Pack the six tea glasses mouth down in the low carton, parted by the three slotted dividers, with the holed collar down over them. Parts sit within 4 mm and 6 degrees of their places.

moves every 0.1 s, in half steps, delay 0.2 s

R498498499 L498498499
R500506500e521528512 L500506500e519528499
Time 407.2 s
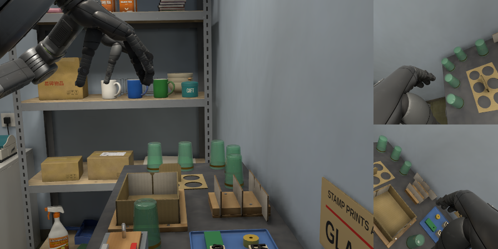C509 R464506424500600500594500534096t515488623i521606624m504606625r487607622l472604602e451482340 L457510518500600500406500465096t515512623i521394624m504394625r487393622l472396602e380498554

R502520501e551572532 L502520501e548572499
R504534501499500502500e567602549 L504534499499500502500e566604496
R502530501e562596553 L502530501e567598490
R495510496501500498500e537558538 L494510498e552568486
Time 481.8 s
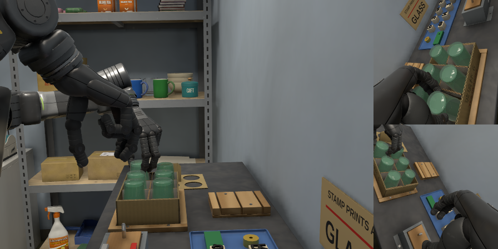C509 R465532388500600500580500560047t515516624i524578626m506578626r490540566l479539560e408523318 L469559467499600501428498569035t515479624i524429625m507429625r490457556l478458551e435527558

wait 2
Lt501487497i500506499m499507498
L498498500t500495499i500502499m500502499
Lt500501500i500499500m500499500
L498496500t500501500i500498500
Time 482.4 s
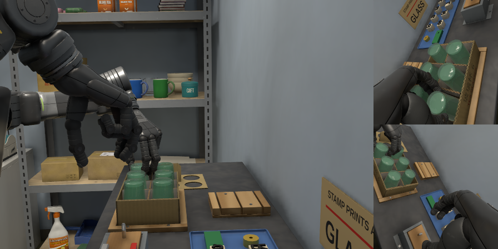C509 R465532389500600500580500560047t515516624i524578626m506578626r490540566l479539560e408523318 L469560467499600501428498569036t515480624i524429625m506429625r490457556l478458551e435528558

L498494502t500501500i500498500m500498500
L498490502t500502500i500497500m500497500e498488502
L498468502t500504500i500496500m500495500r500501501l500501501
L498442504t500503500i500496500r500501502
L505434516498512500500t500501500r500502506l501502505
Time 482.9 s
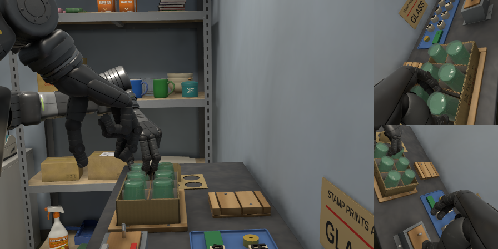C509 R465532388500600500580500560047t515516624i524578626m506578626r490540566l479539560e408523318 L469559466499600501428498569040t515482624i524427625m506426625r490457556l478458551e435527558

L514444533498524500500r500501504l501501504
L523472555496534498500r500501506l501501506
L528500567496538498500r500501505
L532518570496540498500l500501504
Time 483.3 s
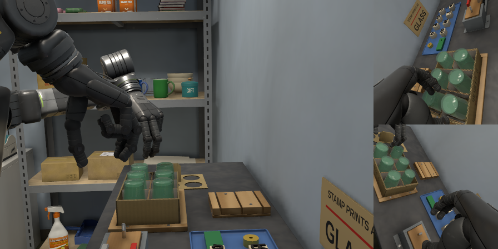C509 R465532388500600500580500560047t515516624i524578626m506578626r490540566l479539560e408523318 L470548469499600501434499575047t515484624i524423625m506422625r490459560l478460555e433522560

L532522570498540498500l500500502
L530526568498540498500r500500501
L530528566498540498500
L530530566496542498500
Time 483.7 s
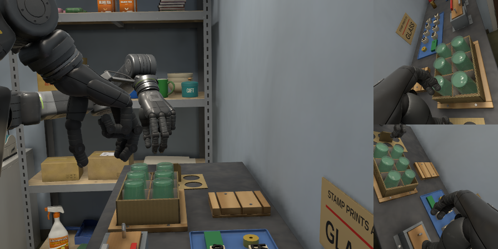C509 R465532389500600500580500560047t515516624i524578626m506578626r490540566l479539560e408523318 L477550483500600498457502590047t515484624i524423625m506422625r490460565l478461559e427529566

L527532561498540498500
L521534549498532498500e502512498
L514530531500522498500
L505518516500510498500
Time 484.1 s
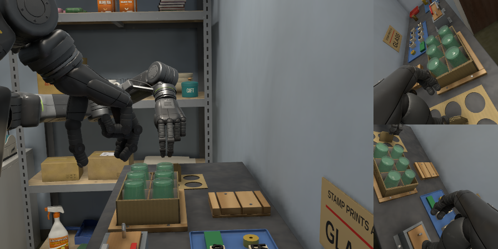C509 R465532389500600500580500560047t515516624i524578626m506578626r490540566l479539560e408523318 L483557496500600496484504599047t515484624i524423625m506422625r490460566l478461560e425534567

hold
L498498502
hold
L500502500t500497500i500502500m500503500
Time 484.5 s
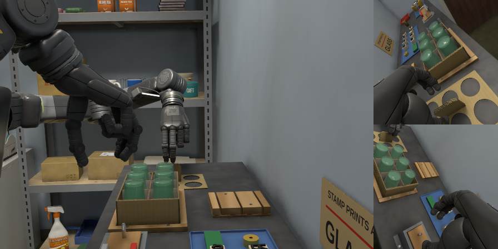C509 R465532389500600500580500560047t515516624i524578626m506578626r490540566l479539560e408523318 L485561501500600495494505600047t515484624i524423625m506422625r490460566l478461560e425535567

L500518500t500495500i500505500m500505500
L500536500t500495500m500505500
L498534502t500495500i500505500m500505500
L500522502t500496500i500504500m500505500
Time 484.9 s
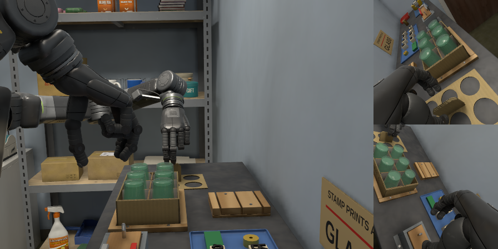C509 R465532389500600500580500560047t515516624i524578626m506578626r490540566l479539560e408523318 L486564501500600495493505600040t515481624i524426625m506426625r490460566l478461560e425536567

Lt500496500i500504500m500505500
L498502500t500496500i500504500m500505500
Lt500496500i500504500m500505500
Lt500495500i500504500m500505500
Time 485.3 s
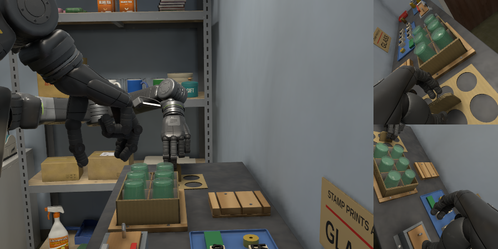C509 R465532389500600500580500560047t515516624i524578626m506578626r490540566l479539560e408523318 L486568501500600495493505600029t515476625i524431625m506432626r490460566l478461560e424538568

Lt500495500i500504500m500506500
Lt500495500i500504500m500506500
Lt500495500i500505500m500506500
Lt500495500i500505500m500506500
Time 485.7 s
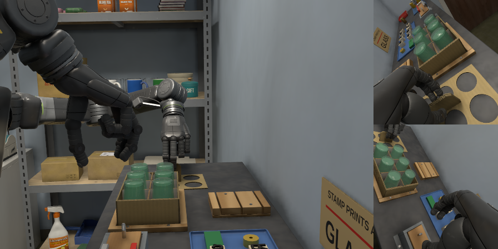C509 R465532389500600500580500560047t515516624i524578626m506578626r490540566l479539560e408523318 L486568501500600495493505600018t515470625i524436625m506439626r490460566l478461560e424538568

Lt500495500i500505500m500506500
Lt500495500i500505500m500506500
Lt500495500i500505500
Lt499500500i500505500m500501499
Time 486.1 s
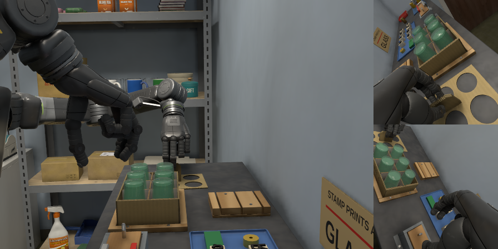C509 R465532389500600500580500560047t515516624i524578626m506578626r490540566l479539560e408523318 L486568501500600495493505600006t515465625i524442625m506446626r490460566l478461560e424538568

Li500505500
Lt500492498i499502499m500505498
Lt501485495i498503498m499507497r500500497l501500497
Lt502481493i498504497m499509496
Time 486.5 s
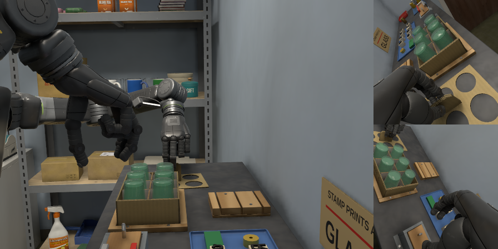C509 R465532389500600500580500560047t515516624i524578626m506578626r490540566l479539560e408523318 L486568501500600495493505600004t515466625i524447626m506447626r490460566l478461560e424538568

Lt502483494r500500497
L498494500i499507498r500500497l501500498
L498474500t501485495l501500498
L498448500500498500500i499507497r500500497l500500498
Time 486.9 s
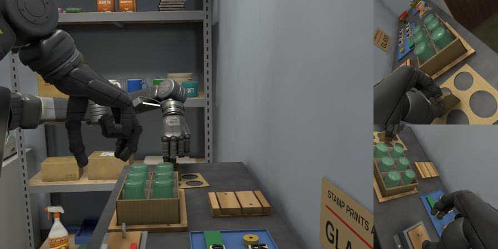C509 R465532389500600500580500560047t515516624i524578626m506578626r490540566l479539560e408523318 L486568501500600495493505600001t516462624i523445625m506448626r490460563l479461557e424538568

L498420498500486500500r500500497l500500498
L498402496500470500500e496456506
L496396492500454500500i498506498r500499497l500499498
L493402484500444500500
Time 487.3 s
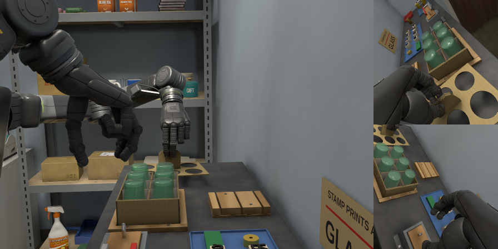C509 R465532389500600500580500560047t515516624i524578626m506578626r490540566l479539560e408523318 L486556501501600495487505599001t516463625i524446625m506448626r490460559l479460554e425535568

L492410468500438498500
L489422451500438498500r499499499l500499499
L486446429500438500500
L483468415500438500500
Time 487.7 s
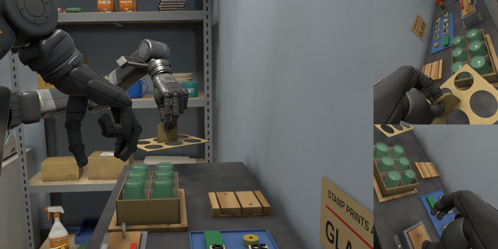C509 R465532389500600500580500560047t515516624i524578626m506578626r490540566l479539560e408523318 L485537496503600496449505586001t516463625i523445625m506448626r490459557l479459552e423525569

L481490407498438500500r500498499l500499499e540454456
L481502405498438500500
L481514407498436500500
L481520407500436500500
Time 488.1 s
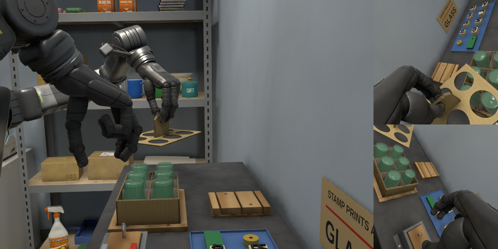C509 R465532389500600500580500560047t515516624i524578626m506578626r490540566l479539560e408523318 L482532479505600498418505556001t516463625i523445625m506448626r490457556l478458551e429516562

L481526409500438500500
L483528415498442498500
L486530435498454498500
L490528457500470500500
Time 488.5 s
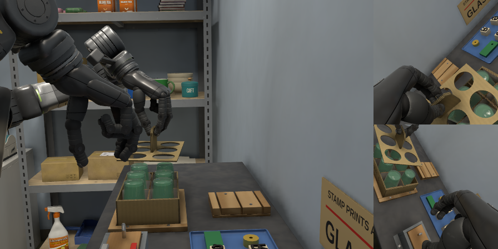C509 R465532388500600500580500560047t515516624i524578626m506578626r490540566l479539560e408523318 L478537460505600500401505516001t516463625i523445625m506448626r490457556l478458551e441507544

L493518480500486500500
hold
hold
L498498502
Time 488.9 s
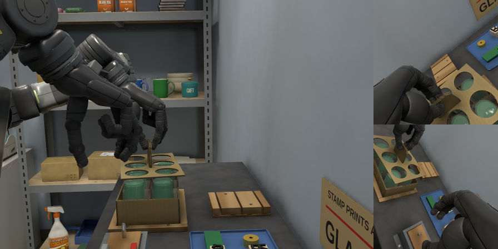C509 R465532388500600500580500560047t515516624i524578626m506578626r490540566l479539560e408523318 L477542451506600501400506497001t516463625i523445625m506448626r490457556l478458551e447505529

L498500502e498496502
L498504502500508500500e497500510
L498508504500516500500
L498512504500520500500
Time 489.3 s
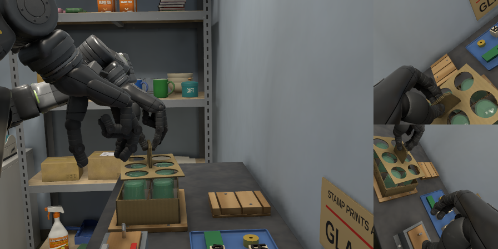C509 R465532388500600500580500560047t515516624i524578626m506578626r490540566l479539560e408523318 L477542451506600501400506498001t516463625i523445625m506448626r490457556l478458551e447505529

L498514504500516500500
L496518502500510498500t500485494
L496522502
L498526502
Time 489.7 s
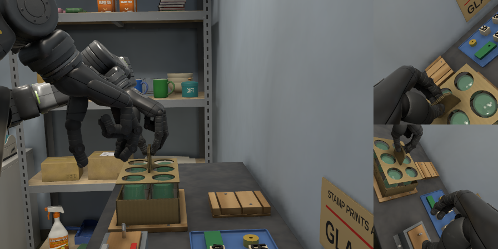C509 R465532388500600500580500560047t515516624i524578626m506578626r490540566l479539560e408523318 L477545452506600500401506510001t516463625i523445625m506448626r490457556l478458551e447507533

L498528502
L498526502
L498518502
L498508502
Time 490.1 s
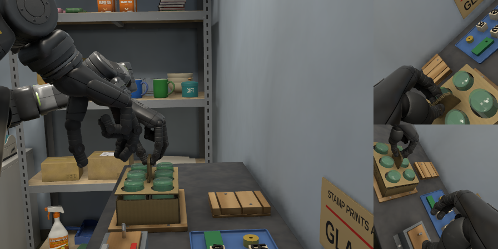C509 R465532388500600500580500560047t515516624i524578626m506578626r490540566l479539560e408523318 L477551452506600501401506511001t515463624i523445625m506448626r490457556l478458551e447511534

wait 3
Lt500488497i499505498m499506498
L498498502t500496499i500502499m500502499
Lt500501500i500499500m500499500
Li500499500m500499500
Lt500502500i500498500m500498500
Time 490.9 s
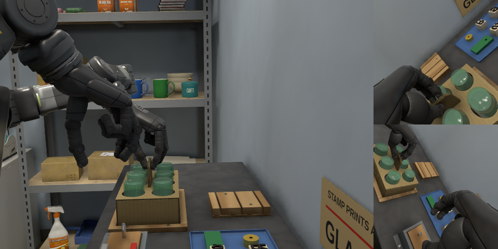C509 R465532388500600500580500560047t515516624i524578626m506578626r490540566l479539560e408523318 L477553452506600500401506511003t516464625i524445625m506447626r490457556l478458551e447512534

L498494500t500502500i500497500m500497500
L498476500t500505499i500494500m500493499r500501501l500501501
L498452502t500510499i500490500m500487499r500501502l501502504
L493430512500498502500t500514500i500486500m500483500r500502506l500501503e488460505
L485420527500494502500t500515500i500485500m500484500r500501504l501502505e483454511
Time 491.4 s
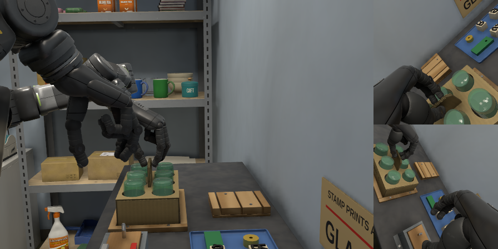C509 R465532388500600500580500560047t515516624i524578626m506578626r490540566l479539560e408523318 L477550452506600500401506511012t515468624i524440625m506442625r490457556l478458551e447512534

L473426550500492504500t500509500r500501507l500500503e474460534
L464442570500492504500r500501505l500500503
L457454583498490504500r500501503l500500502
L455462585498490504500r500500502
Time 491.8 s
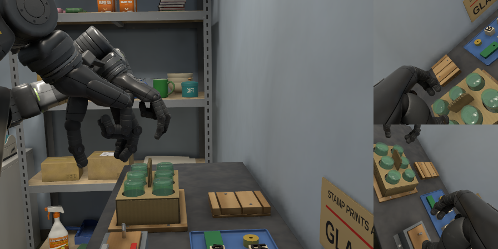C509 R465532388500600500580500560047t515516624i524578626m506578626r490540566l479539560e408523318 L473536458504600501400504507044t515483624i524424625m506424625r490459563l478460557e444504537

L455470585500490504500r500500501e452490565
L457478583502492504500l501500501e440480567
L466492564500494504500e447484553
L476504541
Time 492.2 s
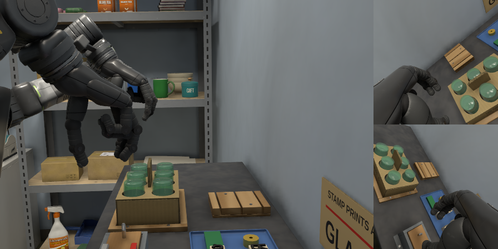C509 R465532388500600500580500560047t515516624i524578626m506578626r490540566l479539560e408523318 L464529476502600500400502500045t515484624i524423625m506423625r490460566l478460558e435501550

L489508521500498502500l500501501
hold
hold
hold
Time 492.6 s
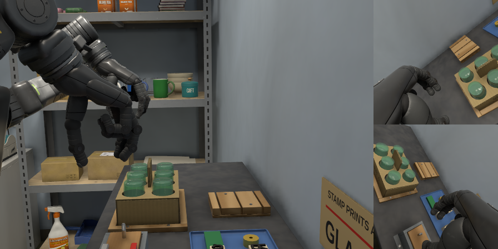C509 R465532389500600500580500560047t515516624i524578626m506578626r490540566l479539560e408523318 L460529483501600500400501498045t515484624i524423625m506423625r490460566l479461559e427500559

hold
hold
hold
hold
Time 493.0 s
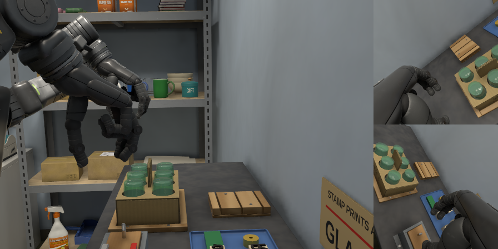C509 R465532388500600500580500560047t515516624i524578626m506578626r490540566l479539560e408523318 L460529483500600500400500497045t515484624i524423625m506423625r490460566l478461560e427500559

hold
hold
hold
hold
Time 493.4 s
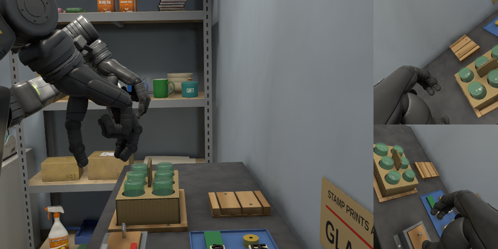C509 R465532388500600500580500560047t515516624i524578626m506578626r490540566l479539560e408523318 L460529483500600500400500497045t515484624i524423625m506423625r490460566l478461560e427500559

done
